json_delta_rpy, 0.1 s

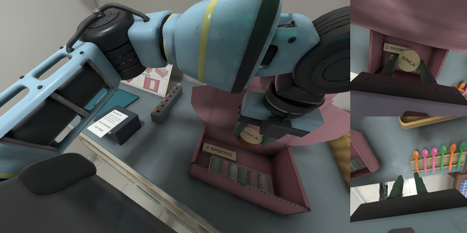R 366 -336 185, 1 0 -100, -1 -100 0, 29. L 468 -49 132, 19 3 -98, 9 -100 -1, 55. Base. Head 27 43. Camera 215 38 374, 65 34 -69, 46 -89 0

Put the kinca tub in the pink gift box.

{"left": {"position": {"x": 4.5, "y": -14.5, "z": -0.7}, "rotation": {"roll": 0.0, "pitch": 0.1, "yaw": -0.3}, "grip": 0.47}}
